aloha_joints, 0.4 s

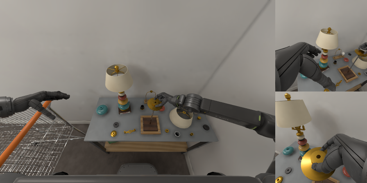R joints 59 66 -82 124 -134 27 -97, 458 -111 344, -5 69 -72, 100 9 2, 23, tips 13 15 104, 12 62 105, 5 38 53, -9 36 47, -18 35 43. L joints -46 57 65 132 111 -65 26, 336 313 492, -2 -72 -70, -100 4 -2, 81, tips 13 10 103, 18 -89 104, 3 -90 105, -11 -90 102, -24 -88 86. Torso joints 878. Base. Head 0 48. Camera 131 1 807, 67 0 -74, 0 -100 0
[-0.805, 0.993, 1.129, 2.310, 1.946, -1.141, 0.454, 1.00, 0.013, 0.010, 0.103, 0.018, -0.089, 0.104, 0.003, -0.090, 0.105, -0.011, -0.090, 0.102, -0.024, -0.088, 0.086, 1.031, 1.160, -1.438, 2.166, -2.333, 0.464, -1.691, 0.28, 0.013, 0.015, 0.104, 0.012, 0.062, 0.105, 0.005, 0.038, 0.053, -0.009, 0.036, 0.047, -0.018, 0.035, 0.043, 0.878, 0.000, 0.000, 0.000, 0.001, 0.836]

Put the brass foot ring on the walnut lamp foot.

[-0.805, 0.992, 1.129, 2.310, 1.946, -1.141, 0.454, 1.00, 0.013, 0.010, 0.103, 0.018, -0.089, 0.104, 0.003, -0.090, 0.105, -0.011, -0.090, 0.102, -0.024, -0.088, 0.086, 1.004, 1.149, -1.437, 2.150, -2.363, 0.450, -1.682, 0.09, 0.016, 0.043, 0.096, 0.016, 0.035, 0.096, 0.005, 0.038, 0.053, -0.009, 0.036, 0.046, -0.018, 0.035, 0.043, 0.878, 0.000, 0.000, 0.000, 0.001, 0.836]
